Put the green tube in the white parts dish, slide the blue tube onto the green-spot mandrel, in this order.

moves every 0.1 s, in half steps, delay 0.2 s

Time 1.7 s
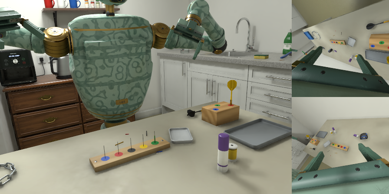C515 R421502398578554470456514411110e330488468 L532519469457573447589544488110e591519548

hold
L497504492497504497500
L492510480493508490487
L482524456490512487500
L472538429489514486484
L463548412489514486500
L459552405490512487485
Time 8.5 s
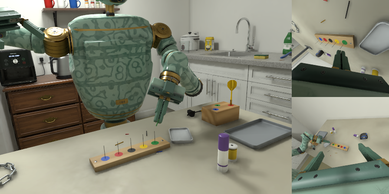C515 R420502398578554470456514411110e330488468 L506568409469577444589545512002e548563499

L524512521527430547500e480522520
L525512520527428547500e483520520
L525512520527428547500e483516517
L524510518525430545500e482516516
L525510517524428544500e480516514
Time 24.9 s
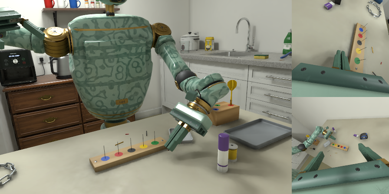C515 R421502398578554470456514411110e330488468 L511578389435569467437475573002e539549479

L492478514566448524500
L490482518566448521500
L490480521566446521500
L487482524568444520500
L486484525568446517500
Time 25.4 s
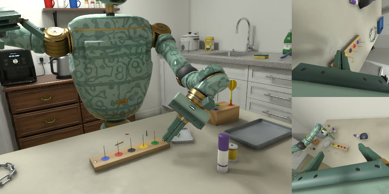C515 R420502398578554470456514411110e330488468 L509573393434572478425434508002e541545477

L486486525569444516500
L489488525569444513500
L489490525568444511500
L490492524565446508500
L493496521562448506500
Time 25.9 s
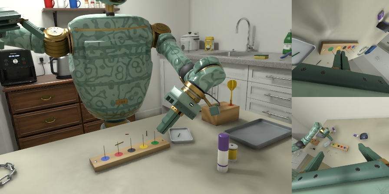C515 R420502398578554470456514411110e330488468 L506569399433574489451446432002e544543477

L494498517558452504500
L496500513551458503500
L499500507538470501500
L499500504525480500500e496496496
L500500503514488500500
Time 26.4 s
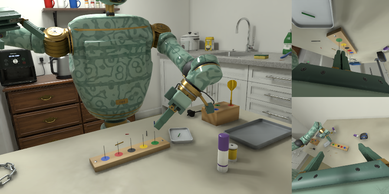C515 R421502398578554470456514411110e330488468 L504569404433575499491491401002e547539476

hold
hold
hold
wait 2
L499502501
L499506501
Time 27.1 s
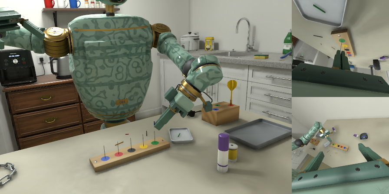C515 R420502398578554470456514411110e330488468 L504569404433575501499500400002e546539475

L499508501
L499508501
hold
hold
hold
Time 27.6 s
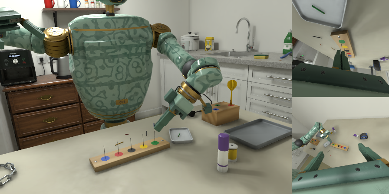C515 R420502398578555470456514411110e330488468 L504571404433575501499500400002e546540476

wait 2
L501502501
L501504501
L501506501
L500506500
L500506500
L500504500
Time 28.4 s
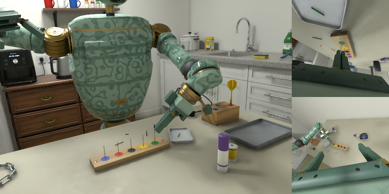C515 R421502398578554470456514411110e330488468 L504572404433575501499500400002e545541476

hold
L500500500
hold
hold
hold
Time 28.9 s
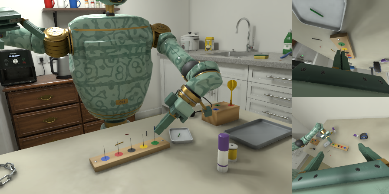C515 R420502398578554470456514411110e330488468 L504573404433575501499500400002e545541476

L500508500
L500518500
L500524500
L501524501
L500522500
L500518500
hold
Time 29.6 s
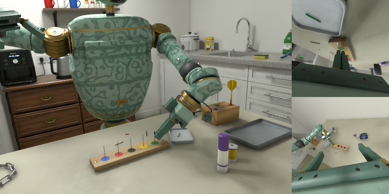C515 R420502398578554470456514411110e330488468 L504578404433575501499500400002e544543476

L500502500500498500512
hold
hold
hold
hold
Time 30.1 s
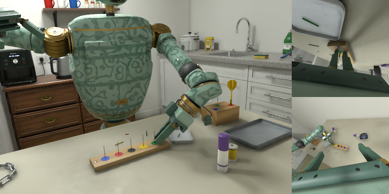C515 R420502398578554470456514411110e330488468 L504580404433575501499500400014e543543476

hold
L516474501
L533448501499502499536
L538430501
L535422501500500500540
L530428501501500501540
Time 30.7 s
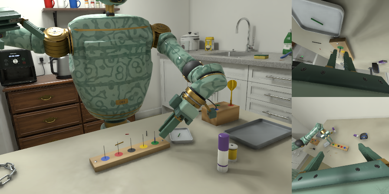C515 R421502398578554470456514411110e330488468 L510571404434575500498499400050e548539476

L521442501500500500540
L511468500500500500519
L504490501
L500498500
hold
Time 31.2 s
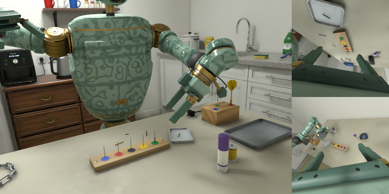C515 R420502398578554470456514411110e330488468 L515559404434575500499500400109e552532475

hold
hold
hold
hold
hold
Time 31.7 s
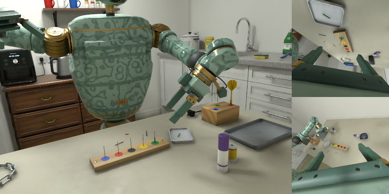C515 R421502398578554470456514411110e330488468 L515559404434575500499500400109e552532475

hold
hold
hold
hold
hold
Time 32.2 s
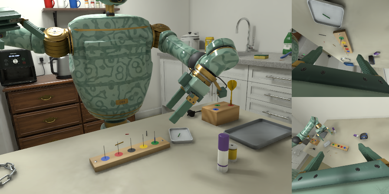C515 R421502398578554470456514411110e330488468 L515559404434575500499500400109e552532475

done
